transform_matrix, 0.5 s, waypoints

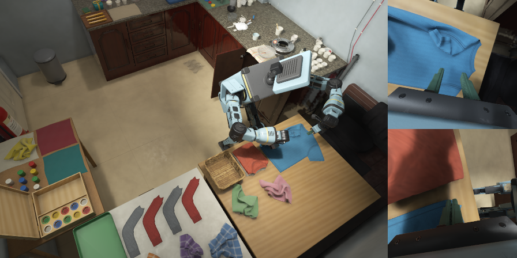R 438 -174 822, -40 -23 -89, -91 0 41, 2. L 532 167 883, -26 -2 -96, -8 100 0, 40. Base. Camera 1033 -1070 2361, -50 27 -83, 44 90 3
right matrix: 0.092 -0.910 -0.404 0.438 -0.974 0.002 -0.228 -0.174 0.208 0.414 -0.886 0.822; gripper: 0.002
left matrix: -0.961 -0.084 -0.264 0.532 -0.082 0.996 -0.021 0.167 0.265 0.002 -0.964 0.883; gripper: 0.040
base: 0.000 0.000 0.000

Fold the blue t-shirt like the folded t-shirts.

right matrix: 0.087 -0.807 -0.584 0.468 -0.974 0.054 -0.221 -0.171 0.210 0.588 -0.781 0.798; gripper: 0.000
left matrix: -0.961 -0.084 -0.264 0.532 -0.081 0.996 -0.021 0.167 0.265 0.001 -0.964 0.883
